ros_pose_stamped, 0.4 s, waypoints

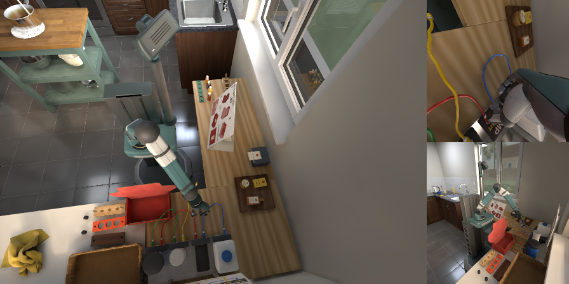R 531 287 870, 50 -35 -79, 0 92 -40, 13, tips 17 27 106, 18 67 108, 6 44 74. Base. Camera 640 282 2037, -43 12 -89, 15 99 6
pose: {position: {x: 0.5314, y: 0.2872, z: 0.8702}, orientation: {x: -0.052, y: 0.945, z: -0.198, w: 0.255}}
gripper: {position: 0.0129}
thumb: {thumb_x: 0.0174, thumb_y: 0.0273, thumb_z: 0.1064}
index: {index_x: 0.0176, index_y: 0.0668, index_z: 0.1076}
middle: {middle_x: 0.0064, middle_y: 0.0436, middle_z: 0.0740}
base: {forward: 0.0000, left: 0.0000, turn_left: 0.000}

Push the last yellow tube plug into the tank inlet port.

pose: {position: {x: 0.4418, y: 0.3331, z: 0.8542}, orientation: {x: 0.094, y: 0.972, z: -0.111, w: 0.187}}
gripper: {position: 0.0131}
thumb: {thumb_x: 0.0174, thumb_y: 0.0272, thumb_z: 0.1066}
index: {index_x: 0.0177, index_y: 0.0667, index_z: 0.1075}
middle: {middle_x: 0.0064, middle_y: 0.0437, middle_z: 0.0745}
base: {forward: 0.0004, left: 0.0000, turn_left: -0.001}
